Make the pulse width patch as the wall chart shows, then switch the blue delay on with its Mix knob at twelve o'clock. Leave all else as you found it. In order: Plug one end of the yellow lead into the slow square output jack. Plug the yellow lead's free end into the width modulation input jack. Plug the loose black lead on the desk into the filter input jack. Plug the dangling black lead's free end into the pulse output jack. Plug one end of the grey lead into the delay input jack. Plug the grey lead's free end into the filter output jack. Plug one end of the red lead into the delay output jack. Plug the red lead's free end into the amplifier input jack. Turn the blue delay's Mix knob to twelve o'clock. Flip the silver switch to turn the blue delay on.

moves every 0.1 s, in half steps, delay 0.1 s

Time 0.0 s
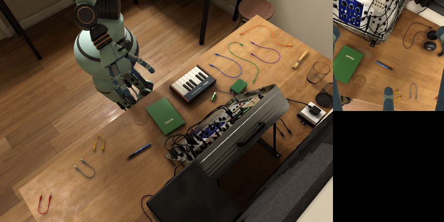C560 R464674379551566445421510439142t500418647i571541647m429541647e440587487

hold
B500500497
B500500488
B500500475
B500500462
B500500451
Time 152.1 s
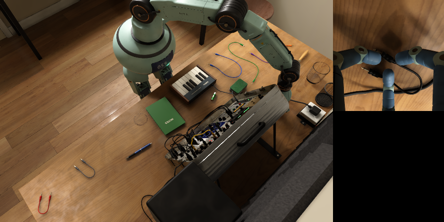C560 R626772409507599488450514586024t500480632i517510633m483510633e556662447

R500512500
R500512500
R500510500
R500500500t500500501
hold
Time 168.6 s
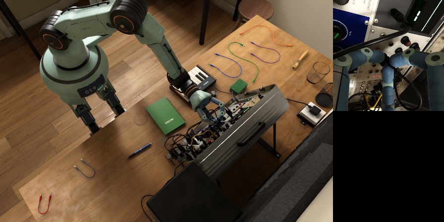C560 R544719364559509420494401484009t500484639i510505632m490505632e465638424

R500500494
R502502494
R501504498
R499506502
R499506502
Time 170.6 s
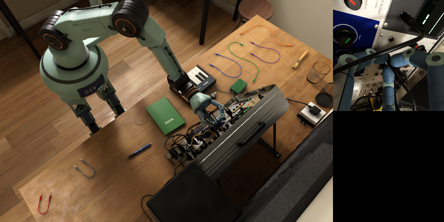C560 R544723363559509420494401484006t500490642i510506633m490506633e466641423

Rt500504501
hold
hold
hold
R501498496t500503497i496497499m503497499
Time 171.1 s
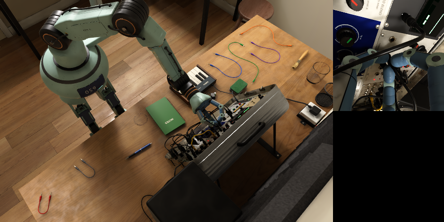C560 R544723364559509420494401484006t500492644i510507633m490507633e466641423

R500498500t500489487i505502499m494502499
Rt500486486i506503499
Rt500486486i507504498m493503498
Rt500496497i504502500m497502500
Rt500501501i501500500
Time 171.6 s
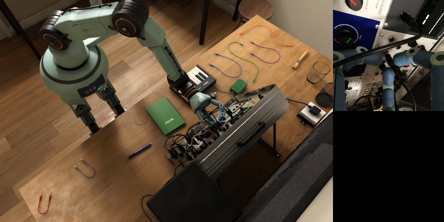C560 R544723364559509420494401484022t500479629i516509632m484509632e466641423

Rt500504504m501500501
Rt500503503
hold
hold
R500500500506500502500
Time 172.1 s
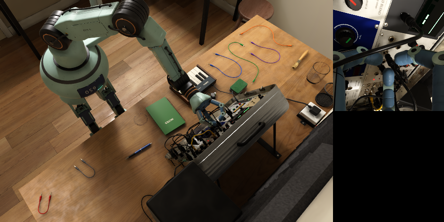C560 R544723364559509420494401484020t500482633i516509632m484509633e466641424

R501498498511500505500
R501498496518498509500
R503498497526498511500
R503496497530498512500
R503496497531496515500
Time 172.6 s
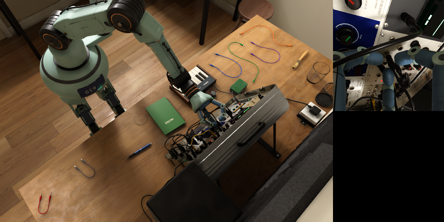C560 R544723363559526423500405469019t500483633i516509632m485509633e461632423

R502498494529496514500
R502496494526498511500
R503498497518500509500
R502498499513498506500
hold
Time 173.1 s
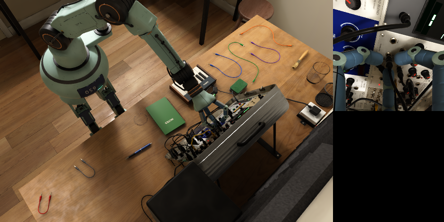C560 R545723362556548433511415448019t500483633i516509632m485509633e456626422

R500498500502500501500
R500500500
hold
Rt500505500i496498500m504498500
hold
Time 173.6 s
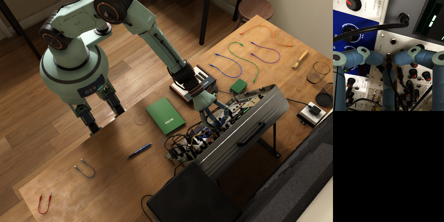C560 R545723362556550434511416447019t500483633i516509632m485509633e456626422

Ri496498500m504498500
Rt500504500i496498500m505497500
Rt500505500i496498500
Ri496498500m500500499
Rt500501499i499500499m502499499
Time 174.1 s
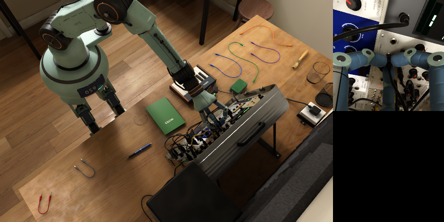C560 R545723362556550434511416447007t500490633i511506633m490506633e456626422

Rt500506495i491495494m510494493
Rt500510492i486492489m516491489
Ri486492489m515491489
Rt500510493m514492489
hold
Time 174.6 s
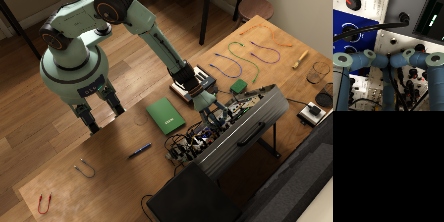C560 R545723362556550434511416447004t500491632i510505632m491505632e456626422

hold
hold
hold
hold
R502502499
R505504495
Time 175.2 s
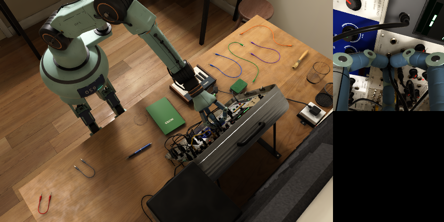C560 R545723362556550434511416447004t500491632i510505632m491505632e456626422

R508506492t500511492i485492488m515491488
R509508490t500512491i484491486m517490486
R510510488t500513490i482490485m518489484
R511510489t500514490i481489484m519489484
R512510487
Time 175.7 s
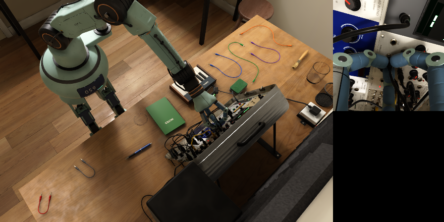C560 R545723362556549434511416447005t500491632i510506632m491506632e456627421

R513512485
R514512485
R514512485
R515514483
hold
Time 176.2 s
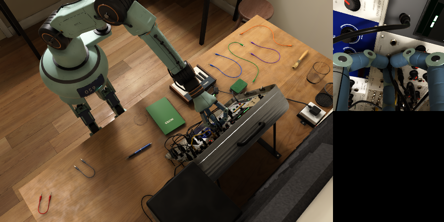C560 R546724361556549434511416447005t500491632i510505632m491506632e457627421

hold
R513510485
R514512485
hold
hold
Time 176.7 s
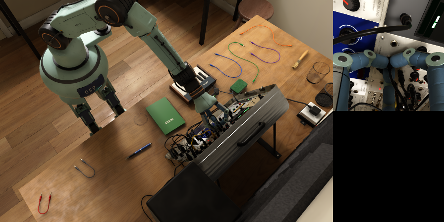C560 R546724361556549434511416447005t500491632i510506632m491506632e457628421

R509508490t500507495i490494493m510494493
R505506495t500501500i499500500m501500500
R501502498t500498500i501501500m498501500
R497500503t500495500i503502500m497502500
Rt500488501i509505500m491505500
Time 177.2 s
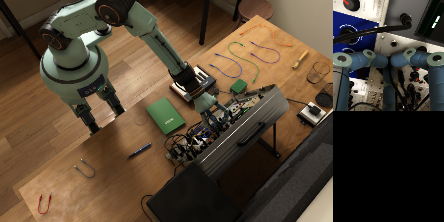C560 R546724361556549434511416447009t500489632i512507632m489507632e457627421

Rt500486501i512507500m488507500
Rt500490500i509505500
R498498499t500496500i504502501m494503501
R497496503
R494494507m500499500
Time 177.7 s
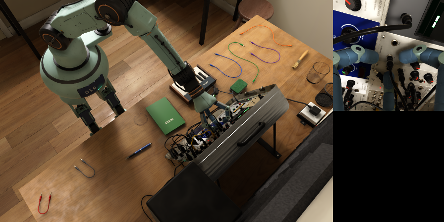C560 R545723362556550434511416447033t500476633i522512633m478513632e456626422

R490492512i499500500m501499500
R487488515
R481484522
R475478528
R472476534
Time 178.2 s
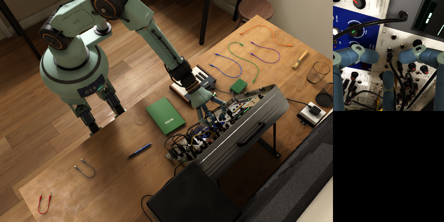C560 R541720367556549434511416447032t500476633i521512633m479512632e453621424

R470474533
R472476532
R472476532
R476480527
R482484520
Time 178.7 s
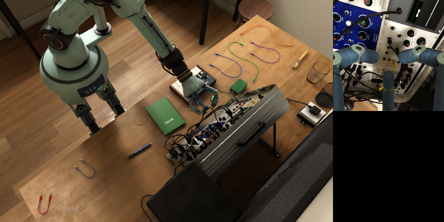C560 R533713376556549434511416447032t500476633i521512633m479512632e447613429

R490490512
hold
hold
hold
hold
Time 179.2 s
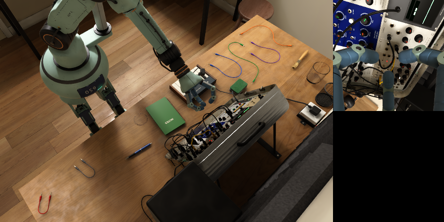C560 R532712377556550434511416447032t500476633i521512633m479512632e446611430

hold
hold
hold
hold
hold
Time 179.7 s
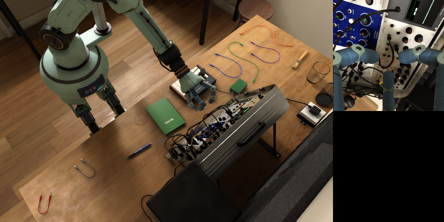C560 R532712377556550434511416447032t500476633i521512633m479512632e446611430

hold
Rt500499501i501500501m499501501
Rt500490508i508505508m492505508
Rt500472515i525514515m475515515
Rt500456514i540523514m460523514
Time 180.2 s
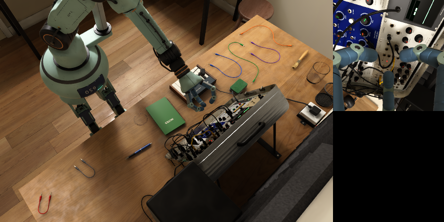C560 R532712377556550434511416447051t500466641i529517641m471517640e446611430

Rt500458507i538522507m462522507
Rt500467499i529517499m471516499
hold
hold
hold
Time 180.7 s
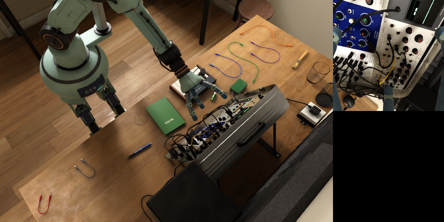C560 R532712377556550434511416447142t500419647i570541647m430540646e446611430

Rm499501500
hold
Rt500502500i498499500m504498501
Rt500517505i486492504m515491505
Rt500522507i485491505m515491505
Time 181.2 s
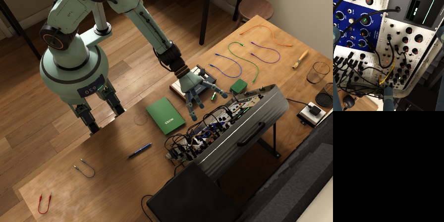C560 R532712377556550434511416447140t500422647i568539647m433538648e446611430

Rt500522506i485491504m515491504
Rt500523504i485491503m515491503
Rt500521502i485491502m516491502
Rt500517501i485491501m516491501
Rt500511499i485491500m516491500
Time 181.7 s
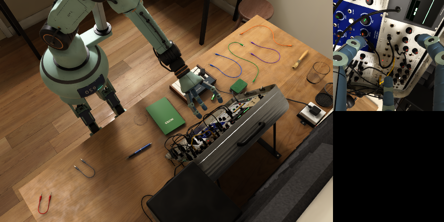C560 R532712377556550434511416447080t500457654i544525652m457525653e446611430

Rt500507498i485491499m515491499
Rt500507498i485492498m513493498
Rt500509497i488494498m510495498
Rt500509496i492495497m507496497
Rt500508496i494497497m505497497
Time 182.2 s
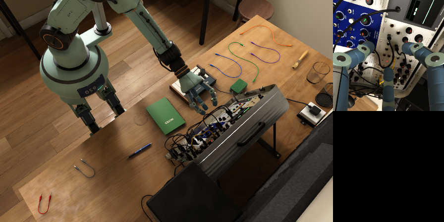C560 R532712377556550434511416447043t500470651i525515650m474515650e446611430

R495498503t500503496i498499496m503498496
R483492508m500500497
R476486510501496502500
R476486504504486509500
R481488495504476516500
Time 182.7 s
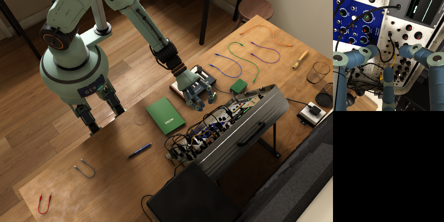C560 R528710379558552437516417447038t500473647i523513646m477513646e441607430

R489490489504466522500
R492492485503460526500
R492492483501458527500
R490492483498458529500
R492492483496458530500
